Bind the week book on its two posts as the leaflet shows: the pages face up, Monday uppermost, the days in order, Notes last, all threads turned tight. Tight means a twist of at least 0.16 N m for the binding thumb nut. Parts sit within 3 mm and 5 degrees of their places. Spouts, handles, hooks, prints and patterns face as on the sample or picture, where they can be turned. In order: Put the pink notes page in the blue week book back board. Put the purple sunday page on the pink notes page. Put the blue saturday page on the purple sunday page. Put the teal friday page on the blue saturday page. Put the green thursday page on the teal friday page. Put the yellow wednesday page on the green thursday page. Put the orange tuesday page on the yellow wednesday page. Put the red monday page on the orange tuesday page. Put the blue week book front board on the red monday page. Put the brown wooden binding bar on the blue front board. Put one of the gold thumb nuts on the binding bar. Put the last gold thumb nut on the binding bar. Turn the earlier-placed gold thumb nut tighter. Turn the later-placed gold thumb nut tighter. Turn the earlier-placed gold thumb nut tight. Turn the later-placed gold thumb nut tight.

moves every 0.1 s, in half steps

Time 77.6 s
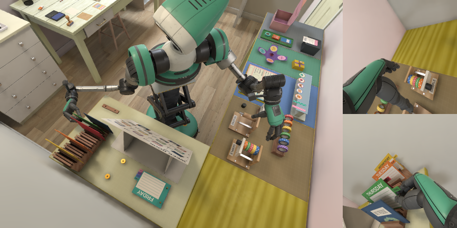C561 R383715358582508443443495418000t516543624i522554626m505553625r488551622l472551609e439722420 L610673329500600500461500592096t515512623i521394624m504394625r487393622l472396602e620689402

R479446514499502502500i497475487
R457438524496502502500
R444430527497502503500
R452418520502502501500
R487414497510500500500
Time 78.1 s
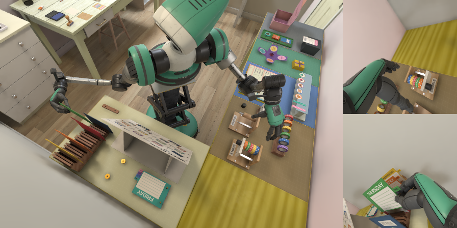C561 R373699363581510442442493419000t516543624i521554626m505553625r488550622l472551609e429716422 L610673329500600500461500592096t515512623i521394624m504394625r487393622l472396602e620689402

R531420468517496498500
R566432445519494495500
R579444438521494494500
R583452436521494494500
R585456438521492494500
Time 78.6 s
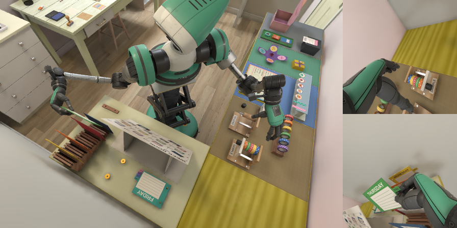C561 R390681349584517449447511416000t516543624i521555626m505553625r488550622l472551609e428714425 L610673329500600500461500592096t515512623i521394624m504394625r487393622l472396602e620689402

R586462436521492494500
R586468433519494492500
R587478432520496491500e489498488
R588484430520496491500
R588494430520496491500
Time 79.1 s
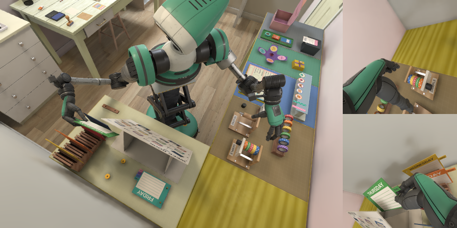C561 R413675332588520457453530417000t516543624i521555626m505553625r488550622l472551609e425713423 L610673329500600500461500592096t515512623i521394624m504394625r487393622l472396602e620689402

R587506429519496490500t504538477
R582522428520498488500
R577536428520500488500
R571550429521502486500
R564560431523502485500
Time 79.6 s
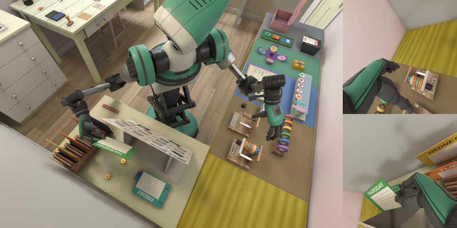C561 R433683314591517462458550424000t516543624i521555626m505553625r488550622l472551609e421712419 L610673329500600500461500592096t515512623i521394624m504394625r487393622l472396602e620689402

R557568433525502485500
R549574434530502483500
R542572436534504484500
R535564441535502485500
R532556449537502486500
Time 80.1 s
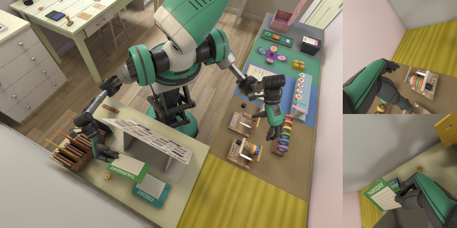C561 R446700298593514465467574442000t516543624i521555626m505553625r488550622l472551609e416710409 L610673329500600500461500592096t515512623i521394624m504394625r487393622l472396602e620689402

R530550454539502488500
R533542457539502488500
R536534459539504490500
R543530463539506493500
R552524468538508495500
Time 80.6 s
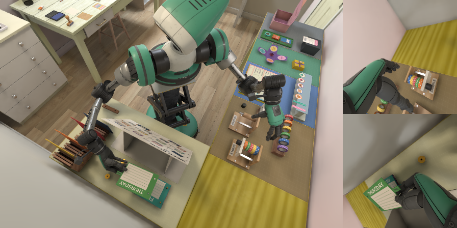C561 R456710287593517468473592472000t516543624i521555626m505553625r488550622l472551609e410705393 L610673329500600500461500592096t515512623i521394624m504394625r487393622l472396602e620689402

R562520471537510496500
R569516476534512499500t503537478
R561518483527512502500
R543520489519510502500
R524518496510506500500
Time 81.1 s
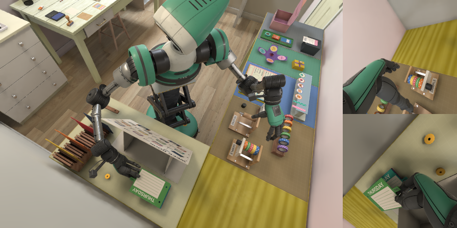C561 R470715282590525465472596497000t516543624i521554626m505553625r488550621l472551609e409699380 L610673329500600500461500592096t515512623i521394624m504394625r487393622l472396602e620689402

R508508499
R502502501
hold
hold
R500502500497498500500
R500508503492498501500
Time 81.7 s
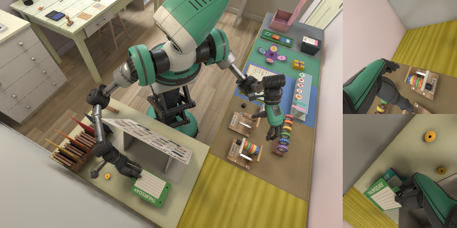C561 R470716282590525464472596497000t516543624i521554626m505553625r488550621l472551609e409699380 L610673329500600500461500592096t515512623i521394624m504394625r487393622l472396602e620689402

R500514503492498501500
R500516503494500501500
R500516500497500500500
R500518500
R500516500
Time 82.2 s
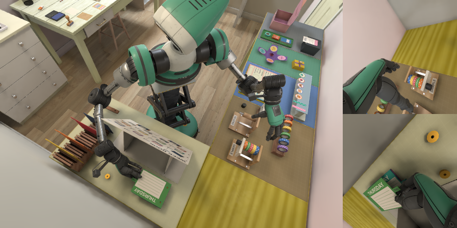C561 R470720282590524464471596492000t516543624i521554626m505553625r488550621l472551609e410701382 L610673329500600500461500592096t515512623i521394624m504394625r487393622l472396602e620689402

R500514500
hold
hold
hold
Rt500520491i499486494m500496497r500497499
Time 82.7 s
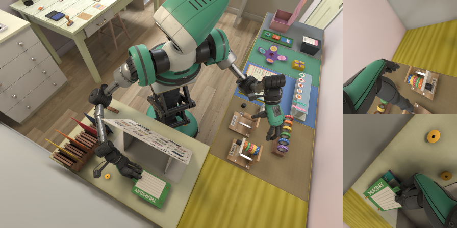C561 R470722282590524464472596493000t516543624i521554626m505553625r488550621l472551609e410702382 L610673329500600500461500592096t515512623i521394624m504394625r487393622l472396602e620689402

R500500500500500503500t500499500i500499500m500499500r500499500
R500500500503500505500i500501500m500501500r500501500l500501500
R503500500502500507500t500499500i499502500m500502500r500502500l500502500
R503500500502500507500t500500499i500502499m500503500r500503500l500503500
R502500501503500505500t500498499i500502499m500503500r500504500l500504500
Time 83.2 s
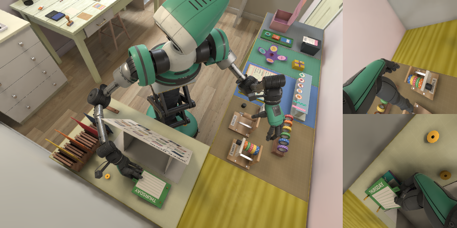C561 R471723282589529464467594494002t516540624i521558626m505555625r488552622l473553609e410700381 L610673329500600500461500592096t515512623i521394624m504394625r487393622l472396602e620689402

R500498500503502505500t499491499i500507499m500507500r500508500l500509500
R500500500503500505500t499492501r500509500l499509500
R503500500504498508500t499494501i500504500m499504501r500508500l500508500
R504500498507496514500r500504500
R503502497509494520500i500499500
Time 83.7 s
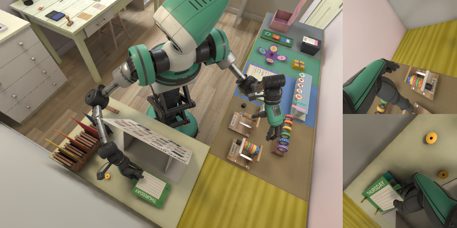C561 R471723282586538467459591498016t515531624i521564625m504561626r488562622l472564609e409697377 L610673329500600500461500592096t515512623i521394624m504394625r487393622l472396602e620689402

R498502499509494523500
R484500507507494516500e486468486
R470494514504496508500
R468482517
R469468516
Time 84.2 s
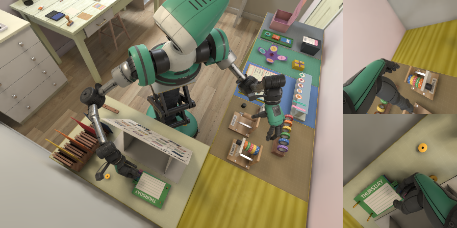C561 R466722285583548472450587500016t515531624i521563625m504561626r488562622l472564609e406691375 L610673329500600500461500592096t515512623i521394624m504394625r487393622l472396602e620689402

R465454515500494497500i500499500
R455444517495488493500
R438434525490482490500
R427426533487480487500
R424422539485480487500
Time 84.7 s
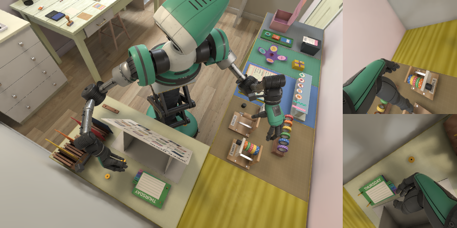C561 R451705291590540480458590488015t515531624i521562625m504561626r488562622l472564609e404693382 L610673329500600500461500592096t515512623i521394624m504394625r487393622l472396602e620689402

R429420545482482490500
R434420552478486495500
R438420557474490497500e498508540
R438422560473494498500e494500549
R435426560472496500500e491494555
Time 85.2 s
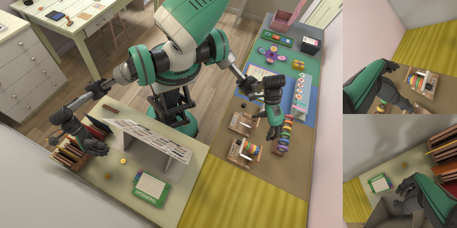C561 R434685305593532480462586466015t515531624i521562625m504561626r488562622l472564609e404697392 L610673329500600500461500592096t515512623i521394624m504394625r487393622l472396602e620689402

R428432560467496499500e493494559
R420442556464496499500e497496557
R410456550464496499500e498496553
R401468543464494499500e504502537
R393482536466494498500e505506519
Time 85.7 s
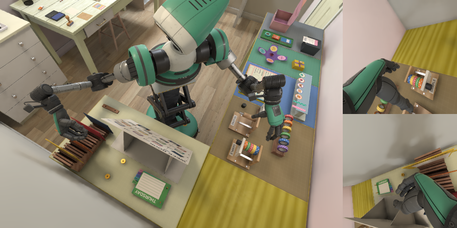C561 R411673318593525475464571440015t515531624i521562625m504561626r488562622l472564609e404696406 L610673329500600500461500592096t515512623i521394624m504394625r487393622l472396602e620689402

R388492530464494496500e500496516
R386504526464494499500e497492510
R386506523463496501500e497494495
R388510520462500502500e497498482
R392514518461502504500
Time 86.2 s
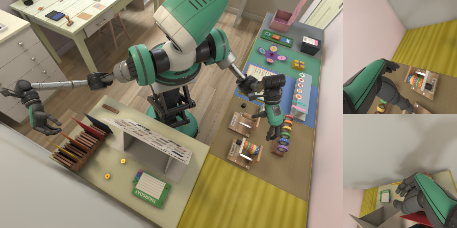C561 R382674324594516471467548419015t515531624i521562625m504561626r488562622l472564609e403695406 L610673329500600500461500592096t515512623i521394624m504394625r487393622l472396602e620689402

R401520514459504505500
R409524513459508505500
R421532508462512505500
R433544502464514506500
R447558495464516506500
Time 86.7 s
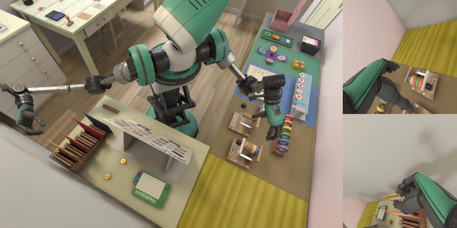C561 R361682326591508459458516411015t515531624i521562625m504561626r488562622l472564609e403695400 L610673329500600500461500592096t515512623i521394624m504394625r487393622l472396602e620689402

R461570491464520506500
R477582487468520505500
R492584481472520506500
R506566479479516504500
R515542481487510503500
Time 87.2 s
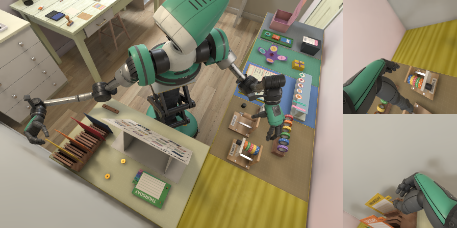C561 R358700322583499444444493417015t515531624i521562625m504561626r488562622l472564609e410704395 L610673329500600500461500592096t515512623i521394624m504394625r487393622l472396602e620689402

R514518489
hold
R500498500500500500500
R499498502
R502498501
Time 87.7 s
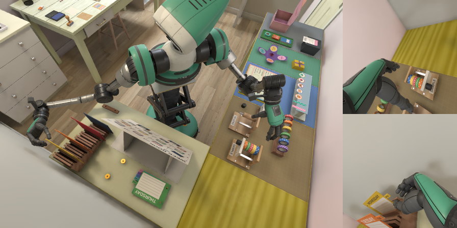C561 R359702321582499443443491418015t515531624i521562625m504561626r488562622l472564609e412706394 L610673329500600500461500592096t515512623i521394624m504394625r487393622l472396602e620689402

R514500496
R524500489
R533500485
R534498484
R534500484
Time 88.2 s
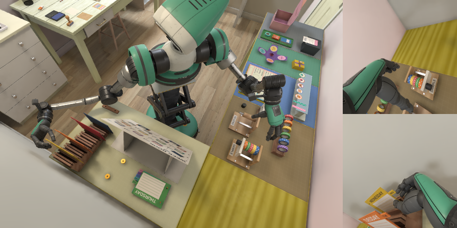C561 R366702317582499443443491418015t515531624i521562625m504561626r488562622l472564609e417711395 L610673329500600500461500592096t515512623i521394624m504394625r487393622l472396602e620689402

R530500486
R518500491
hold
R500498500
hold
Rt500503500i500498500m500497500r500497500l500498500
R500500500t500505500i500496500m500494500r500495500l500496500
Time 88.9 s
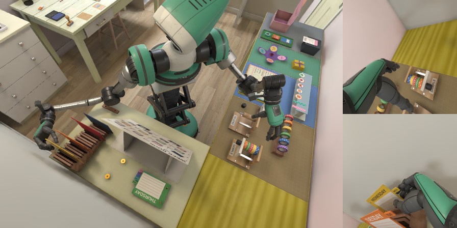C561 R369702316582499443443491418014t515532624i521562625m504561626r488562622l472564609e420714395 L610673329500600500461500592096t515512623i521394624m504394625r487393622l472396602e620689402

Rt500505500
Rt500505500i500496500m500494500r500495500l500496500
Rt500505500i500496500m500494500r500495500l500496500
Rt500505500i500496500r500495500l500496500
Rt500505500i500495500m500499499r500496500l500496500
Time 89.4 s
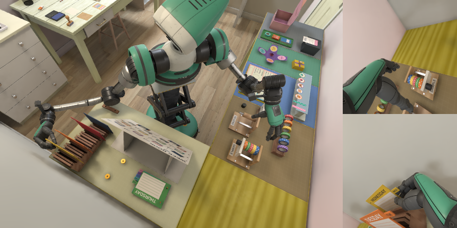C561 R369702316582499443443491418000t515539625i521555625m504553627r488554622l472557609e420713395 L610673329500600500461500592096t515512623i521394624m504394625r487393622l472396602e620689402

R500498497501500498500t500500499i500495500r500499500l500496500
R499498494505500497500t501509497i499497499m500495498r500498499l500493500
Rt503526489i499489495m501490496r500496498
Rt505540478i498483490m501487494r501495498
Rt506541475i498479489m501487493r501495498
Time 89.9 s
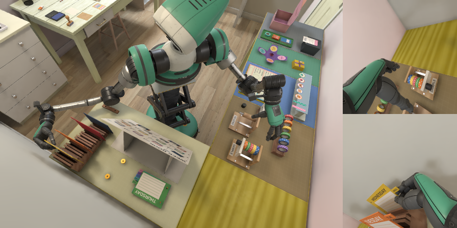C561 R369702315582499443443494418000t516542624i523554625m504552626r488552621l472549609e419713395 L610673329500600500461500592096t515512623i521394624m504394625r487393622l472396602e620689402

Rm501486492r501495498
R499498502t505539476
R489492507i497478488
R480486512m504486492r501495498
R477474515
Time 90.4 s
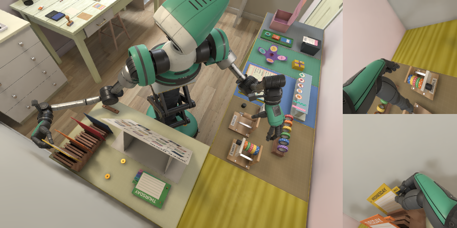C561 R367700316582499443443494418000t515543624i521554625m502552626r488552621l472549609e418712395 L610673328500600500461500592096t515512623i521394624m504394625r487393622l472396602e620689402

R481462513
R490452510501498498500
R499446504504498498500
R511438496514498493500
R524432489521498486500t503538477i498476488e488490524
